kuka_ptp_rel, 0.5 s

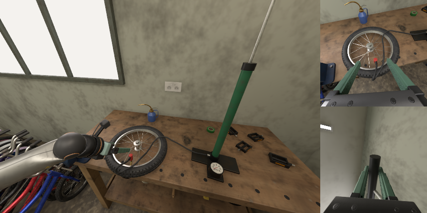R joints 119 6 1 33 -146 17 53, 605 -278 956, 68 6 73, 73 -8 -67, 27. L joints 21 74 -19 140 -126 74 46, 426 275 209, 65 -10 -75, -15 -99 1, 80. Torso joints 445. Camera 129 19 612, 86 18 -48, 21 -98 0

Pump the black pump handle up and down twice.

R: PTP_REL {A1 -24.91, A2 -1.18, A3 3.73, A4 29.06, A5 -4.21, A6 4.37, A7 3.82}
R: GRIP(0.2)
L: PTP_REL {A1 0.81, A2 -0.93, A3 -0.59, A4 -0.57, A5 -0.12, A6 0.68, A7 -0.52}
L: GRIP(80.0)
